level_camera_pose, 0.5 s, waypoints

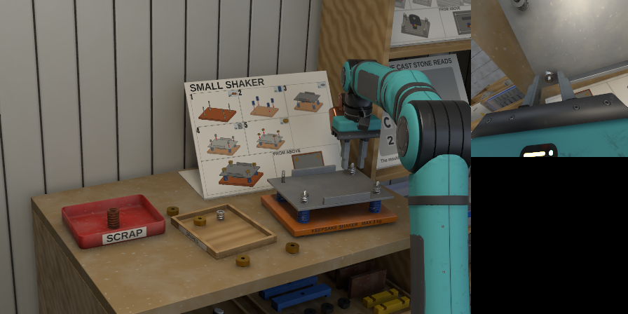R 317 663 1687, 0 100 0, -97 0 -25, 32. Camera 762, 1 36 93, 100 -3 0
R579666672500600500403500475032

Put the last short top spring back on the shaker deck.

R561657660500600500406500465032
